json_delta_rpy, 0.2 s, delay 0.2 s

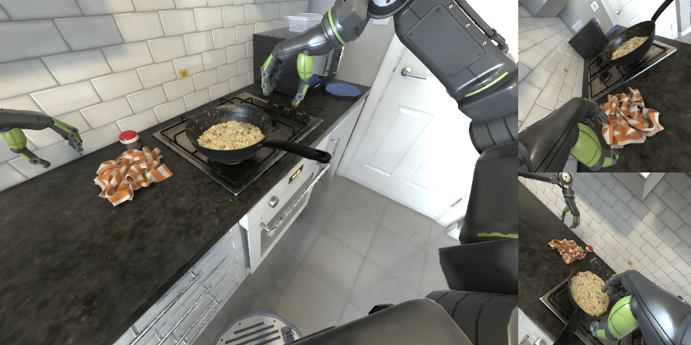R 494 -178 1185, 13 13 -98, 68 71 19, 55, tips 15 12 124, 21 81 125, 4 82 125, -12 82 121, -27 84 109. L 570 359 1065, 4 -4 -100, -68 73 -5, 55, tips 15 -12 124, 21 -81 126, 4 -82 125, -12 -82 121, -28 -84 109. Base. Head -15 45. Camera 105 -21 1355, 68 -18 -71, -26 -97 0

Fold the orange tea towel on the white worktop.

{"right": {"position": {"x": -2.4, "y": 0.4, "z": 1.1}, "rotation": {"roll": 0.0, "pitch": -0.1, "yaw": 0.0}}, "left": {"position": {"x": -2.2, "y": 0.4, "z": 1.0}}, "base": {"forward": -0.9, "left": 0.0, "turn_left": 0.1}}
